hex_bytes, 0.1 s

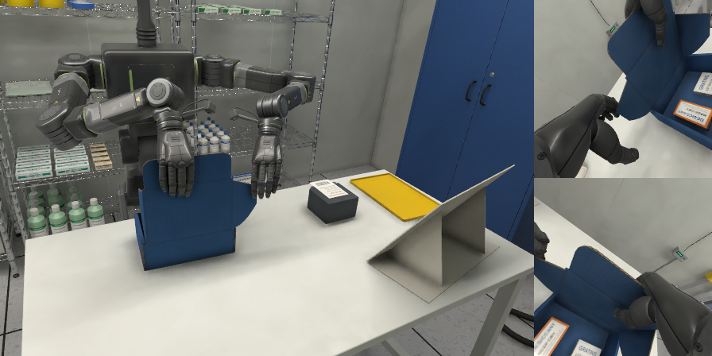R -167 441 803, 0 100 -2, 39 -2 -92, 3, tips 15 37 125, 21 56 125, 4 53 125, -12 54 122, -29 54 109. L 9 481 910, -1 100 -9, 8 9 99, 70, tips 15 -4 125, 21 -89 125, 4 -89 125, -13 -90 121, -27 -91 108. Base. Camera 658, 3 45 89, 100 -6 0

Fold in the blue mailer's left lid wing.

800800800800800800FAE8008008008007ED8017F381B80380080080080080080081E838802800800800448800800800800800800800800800800800800800800800800800800
